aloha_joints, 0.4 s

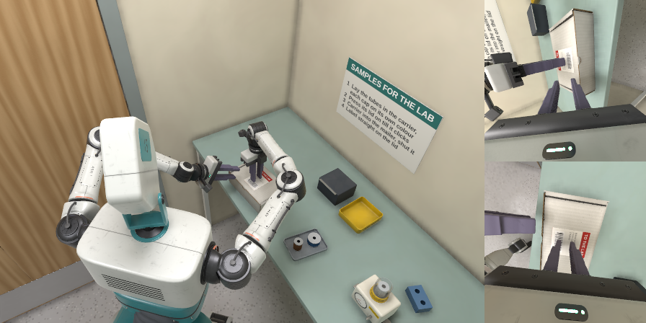R joints 101 23 -104 62 -77 86 -13, 590 -182 96, 0 0 -100, 77 -64 0, 22. L joints 109 16 -120 106 -151 36 5, 561 -93 130, 64 -55 -54, -41 34 -84, 30. Torso joints 316. Base. Camera -383 -380 1196, 68 18 -71, 25 -97 0
[1.894, 0.274, -2.101, 1.849, -2.628, 0.632, 0.087, 0.23, 1.759, 0.405, -1.822, 1.076, -1.338, 1.500, -0.232, 0.17, 0.316, 0.000, 0.000, 0.000]

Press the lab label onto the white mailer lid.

[1.894, 0.273, -2.102, 1.846, -2.625, 0.633, 0.086, 0.23, 1.732, 0.410, -1.828, 1.103, -1.350, 1.470, -0.211, 0.17, 0.316, 0.000, 0.000, 0.000]
